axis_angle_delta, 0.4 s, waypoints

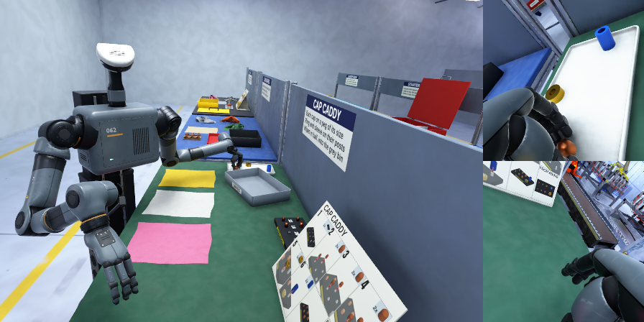R 568 -273 130, 0 0 -100, 100 0 0, 96, tips 17 -13 122, 29 106 123, 6 107 125, -18 107 121. L 11 761 23, 0 0 -100, 4 -100 0, 22, tips 17 -27 123, 25 -66 124, 6 -65 125, -13 -40 67. Base. Camera 1164 -517 665, -62 71 -33, 74 67 6

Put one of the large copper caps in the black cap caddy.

right position: 0.0 0.0 0.0; thumb: 0.0 0.0 0.0
left position: 0.0 0.0 0.0; gripper: 1.2; thumb: 0.0 -0.4 0.0; index: 0.0 0.6 0.0; middle: 0.0 0.8 0.0; ring: 0.0 0.0 0.0
base: 0.0 0.0 0.0
